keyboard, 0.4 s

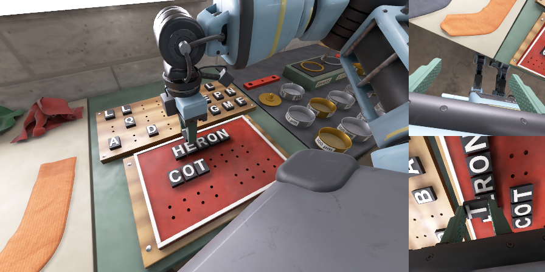R -40 294 279, 0 100 1, 45 1 -89, 37. L -303 37 -31, 0 100 0, 79 0 61, 110. Base. Head -38 48. Camera 1171, 0 74 67, 100 0 0

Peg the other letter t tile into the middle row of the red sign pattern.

R> d49 f8 s48 x10
